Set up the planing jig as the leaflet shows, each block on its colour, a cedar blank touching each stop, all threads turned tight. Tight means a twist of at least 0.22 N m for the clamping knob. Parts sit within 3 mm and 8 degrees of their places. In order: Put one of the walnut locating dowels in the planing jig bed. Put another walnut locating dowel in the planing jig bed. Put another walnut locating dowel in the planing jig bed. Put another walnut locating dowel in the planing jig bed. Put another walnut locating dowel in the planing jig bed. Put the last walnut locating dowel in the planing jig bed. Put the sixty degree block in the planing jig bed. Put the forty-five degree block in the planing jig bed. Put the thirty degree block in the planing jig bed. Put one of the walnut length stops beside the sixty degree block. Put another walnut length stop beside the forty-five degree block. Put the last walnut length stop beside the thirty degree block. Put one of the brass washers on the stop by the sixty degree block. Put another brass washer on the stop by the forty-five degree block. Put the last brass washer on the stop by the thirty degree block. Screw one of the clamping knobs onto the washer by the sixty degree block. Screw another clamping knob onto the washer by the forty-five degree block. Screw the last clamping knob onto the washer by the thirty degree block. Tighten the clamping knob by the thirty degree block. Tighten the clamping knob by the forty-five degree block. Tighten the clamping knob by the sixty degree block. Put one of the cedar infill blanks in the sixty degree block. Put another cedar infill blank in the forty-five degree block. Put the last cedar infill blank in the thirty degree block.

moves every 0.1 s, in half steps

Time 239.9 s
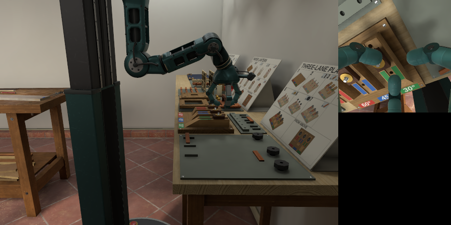C515 R549555467501600500411501454036t500474636i522513636m477513636e469514468

R511478460
R507488475
R504496490
hold
hold
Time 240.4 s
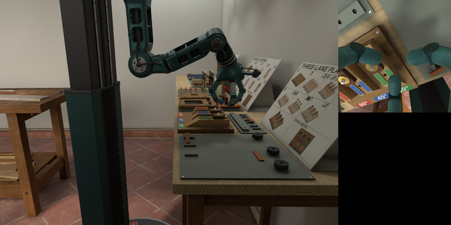C515 R550552462501600500412501453036t500474636i522513636m477513636e473514468

R498500501
Rt500498503i502501503m498501503
Rt500486511i513507511m488507511
Rt500465517i531518517m470518517
Rt500451514i541524514m459524514
Rt500462506i537522506m463522506
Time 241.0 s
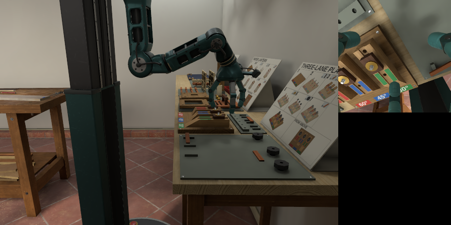C515 R550552462501600500411501453116t500433655i557533655m443533655e473514468

Rt500474499i524514499m476514499
hold
hold
hold
R503502492t500510500i495497500m505497500
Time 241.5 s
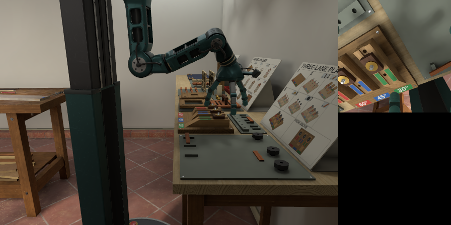C515 R550552462501600500412501453148t500415653i573542653m427542653e473514468

R506504482500498500500t500513500i490494500m510494500
R507506475m510494500
R508506468500498500500t500507499i491495499m509495499
R513508458500496500500t500505499i491495499m509495499
R515512448t500505500i491495500m510494500
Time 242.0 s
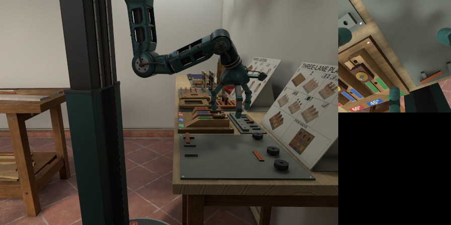C515 R553555453501600500413501451118t500432652i558533652m443533652e477514466

R516514441500496500500t500505500i490494500m511494500
R518514436498494501500t500507500i489494500m511494500
R518514436t500508500i490494500m511494500
R518514436500496500500t500508500i490494500m511494500
R518514436500494500500t500508500i490494500m511494500
